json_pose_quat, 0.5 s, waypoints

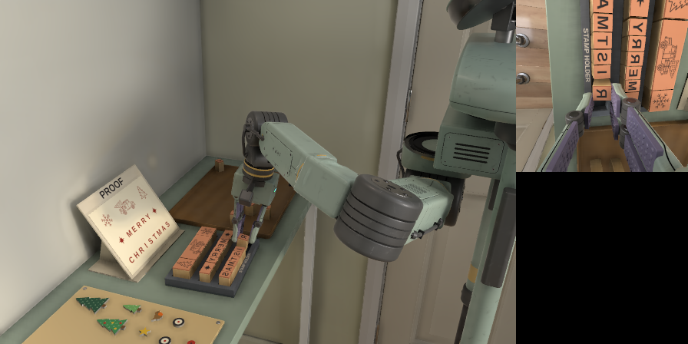R 582 107 59, 17 3 -98, 97 17 18, 21. Base. Camera 170 936 633, 38 -82 -42, -91 -42 0
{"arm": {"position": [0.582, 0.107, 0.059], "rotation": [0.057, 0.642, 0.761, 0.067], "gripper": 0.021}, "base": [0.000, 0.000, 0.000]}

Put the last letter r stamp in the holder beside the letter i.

{"arm": {"position": [0.581, 0.107, 0.049], "rotation": [0.041, 0.644, 0.763, 0.047], "gripper": 0.000}}
